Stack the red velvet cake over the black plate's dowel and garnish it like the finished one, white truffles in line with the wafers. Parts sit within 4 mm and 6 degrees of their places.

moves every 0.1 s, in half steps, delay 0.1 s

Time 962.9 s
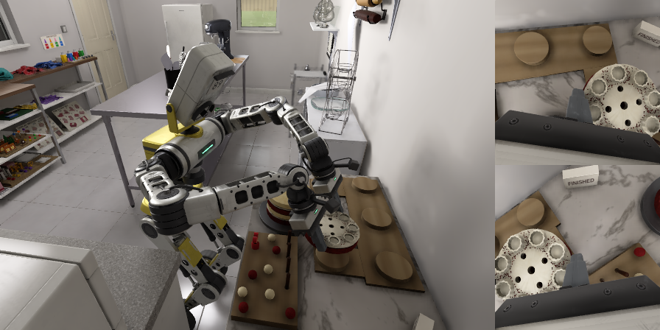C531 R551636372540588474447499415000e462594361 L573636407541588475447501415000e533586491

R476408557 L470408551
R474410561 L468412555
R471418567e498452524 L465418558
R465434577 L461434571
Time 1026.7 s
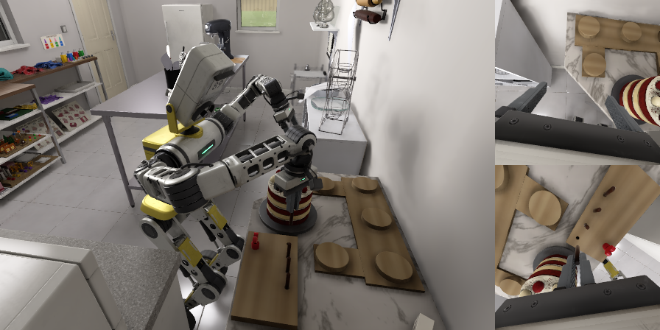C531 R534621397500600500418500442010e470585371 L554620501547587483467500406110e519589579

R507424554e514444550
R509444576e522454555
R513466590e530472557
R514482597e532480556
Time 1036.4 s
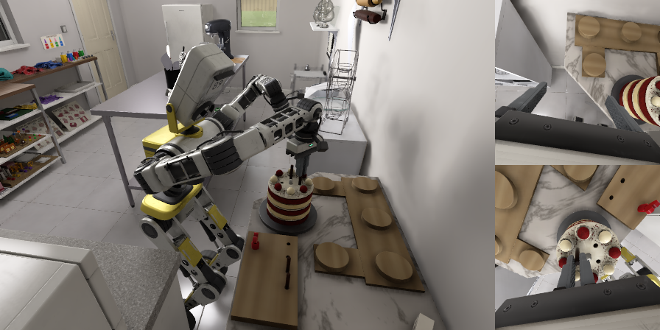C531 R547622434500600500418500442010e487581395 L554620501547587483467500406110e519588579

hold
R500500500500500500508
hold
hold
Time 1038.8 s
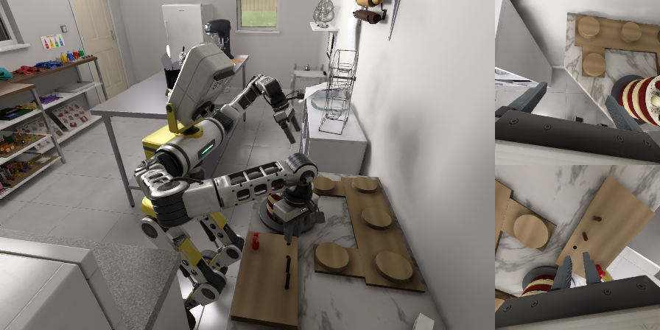C531 R531638375500600500418500442022e461593362 L554620500547587483467500406110e519589579

R490526468
hold
hold
hold
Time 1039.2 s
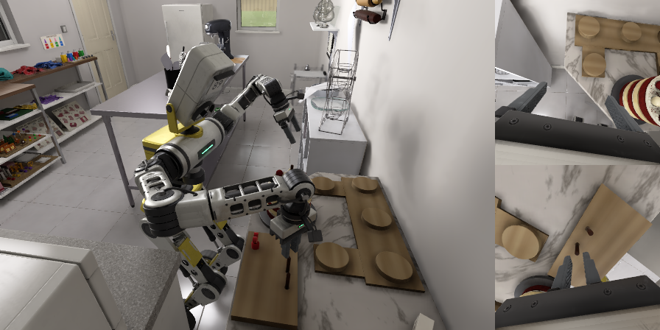C531 R530641371500600500418500442022e459595360 L554620501547587483467500406110e519589579

R501516502e498496501
R501532502e499504498
R501538502
R500536500
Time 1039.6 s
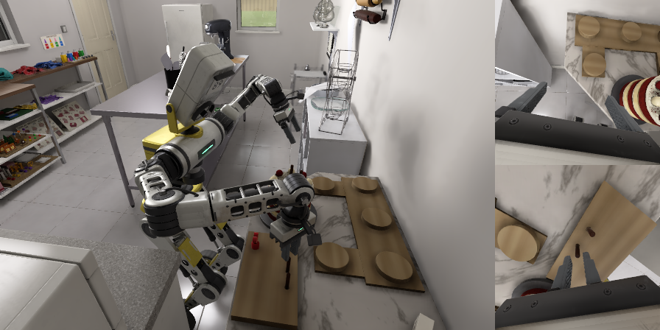C531 R530647371500600500418500442022e459596360 L554620501547587483467500406110e519588579

R500526500
R500516500
hold
hold
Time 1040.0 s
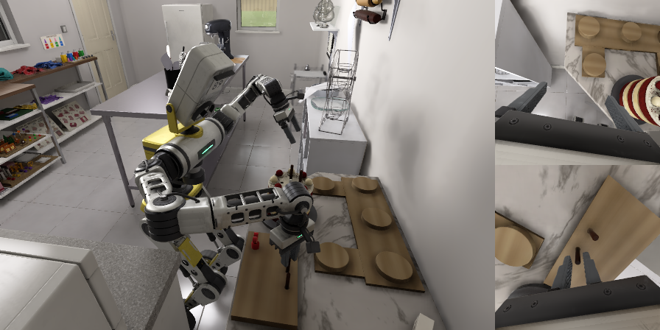C531 R530651371500600500418500442022e459598359 L554620501547587483467500406110e519588579

R500500500500500500488
hold
hold
hold
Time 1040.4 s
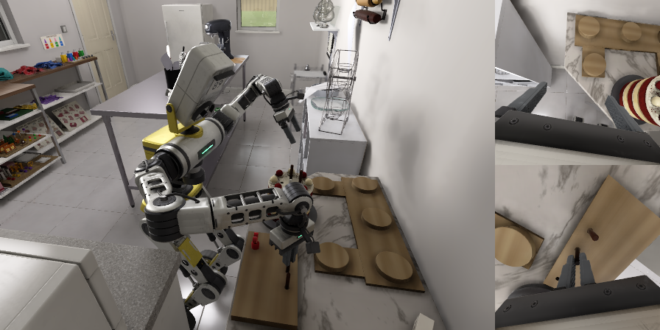C531 R530651371500600500418500442010e459598359 L554620501547587483467500406110e519589579

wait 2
R501476502
R500452504
R500434528
R501430551e510466517
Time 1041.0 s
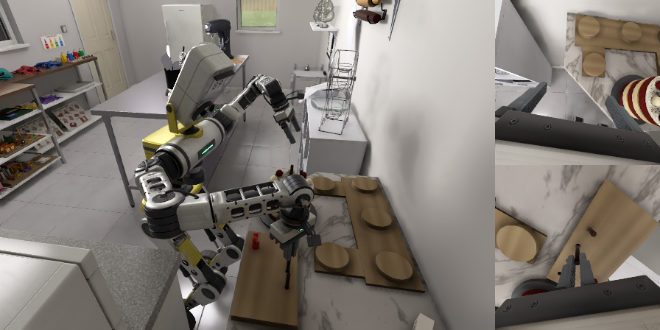C531 R530644372500600500418500442010e459596360 L554620501547587483467500406110e519589579

R502424564e515458524
R501420567e517456527
R502420569e519458531
R502420569e521460534
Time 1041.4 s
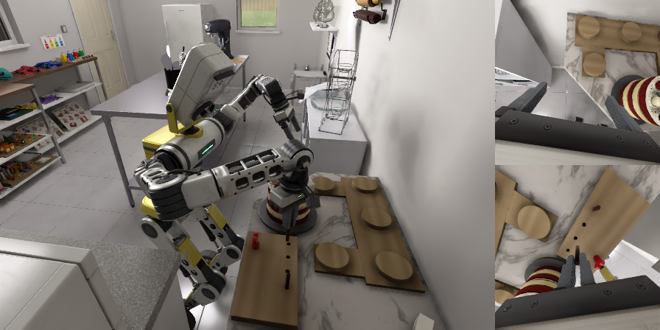C531 R530627386500600500418500442010e462588364 L554620501547587483467500406110e519588579

R501424572e521460539
R502428576e523460542
R503442585e525464545
R503456594e525468548
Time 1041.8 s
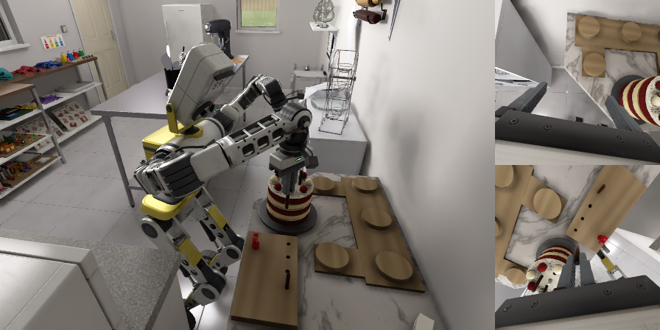C531 R531611402500600500418500442010e467579373 L554620501547587483467500406110e519588579

R503476601
R502490604
R502506604
R503516597e527490544
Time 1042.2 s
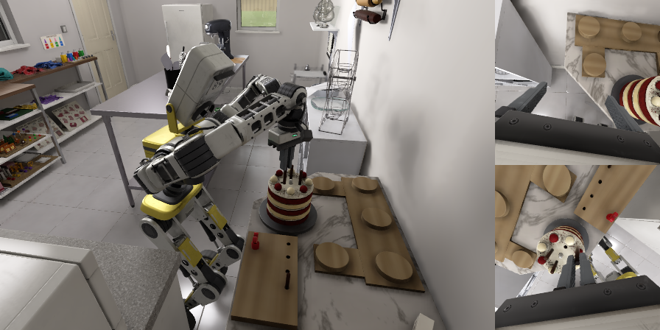C531 R531607426500600499418499442010e476573386 L554620501547587483467500406110e519589579

R502534569e519498528
R502546538
R501534513502500499500
R499512503
